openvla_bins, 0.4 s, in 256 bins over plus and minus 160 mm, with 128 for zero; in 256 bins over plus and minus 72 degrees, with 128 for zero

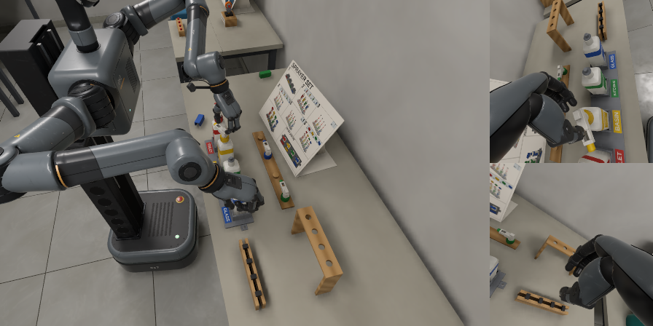R -11 104 745, 0 65 76, 100 -6 5, 28, tips 16 24 123, 26 69 124, 6 69 124, -13 40 66. L -75 -136 1067, -19 50 85, -73 -65 22, 36, tips 17 -20 124, 26 -73 124, 6 -73 125, -13 -40 66. Base. Camera 1720, 0 -65 -76

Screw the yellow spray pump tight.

128 128 128 128 128 128 75 128 128 128 128 128 128 128 128 128 128 128 128 130 127 128 128 77 68 96 128 128 128 128 128 128 128 128 128 128 128 128 128 128 128
